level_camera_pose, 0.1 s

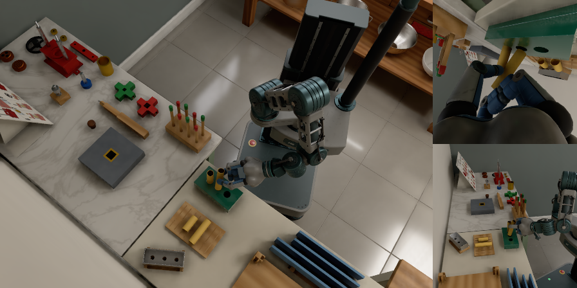R 62 1229 473, -89 46 1, -20 -37 -91, 20, tips 0 -16 157, -23 0 94, 0 23 159, 17 0 124. Base. Camera 1335, 3 90 44, 100 -3 0
R516807368411546501480463409020t500500500i500500500m500500500r500500500 B500500500

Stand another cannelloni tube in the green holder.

R516809369411546501480463409005t500504498i499500503m500494498r504500495
